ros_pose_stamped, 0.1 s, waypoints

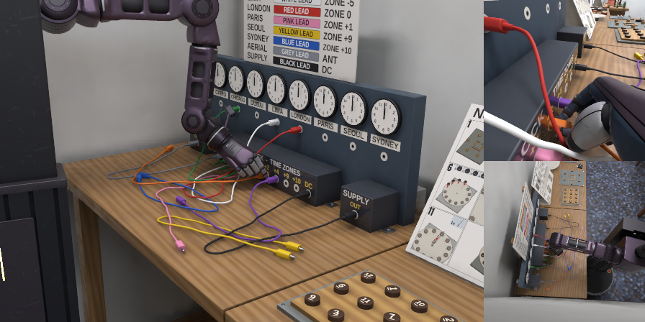R -20 -598 33, 9 -63 -77, -99 -16 1, 0, tips 8 33 103, 13 53 106, 6 37 53, -9 36 47, -19 35 43. Base. Camera -1236 -51 492, 88 -36 -31, -38 -93 0
pose: {position: {x: -0.0202, y: -0.5984, z: 0.0327}, orientation: {x: 0.716, y: -0.611, z: 0.253, w: 0.220}}
gripper: {position: 0.0000}
thumb: {thumb_x: 0.0079, thumb_y: 0.0334, thumb_z: 0.1027}
index: {index_x: 0.0127, index_y: 0.0527, index_z: 0.1061}
middle: {middle_x: 0.0058, middle_y: 0.0375, middle_z: 0.0532}
ring: {ring_x: -0.0086, ring_y: 0.0363, ring_z: 0.0473}
little: {little_x: -0.0186, little_y: 0.0349, little_z: 0.0429}
base: {forward: 0.0000, left: 0.0000, turn_left: 0.000}

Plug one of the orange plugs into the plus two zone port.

pose: {position: {x: -0.0209, y: -0.5977, z: 0.0351}, orientation: {x: 0.720, y: -0.607, z: 0.257, w: 0.218}}
gripper: {position: 0.0069}
thumb: {thumb_x: 0.0123, thumb_y: 0.0218, thumb_z: 0.1042}
index: {index_x: 0.0127, index_y: 0.0567, index_z: 0.1051}
middle: {middle_x: 0.0053, middle_y: 0.0363, middle_z: 0.0603}
ring: {ring_x: -0.0086, ring_y: 0.0348, ring_z: 0.0513}
little: {little_x: -0.0186, little_y: 0.0338, little_z: 0.0470}
base: {forward: 0.0001, left: -0.0005, turn_left: 0.000}
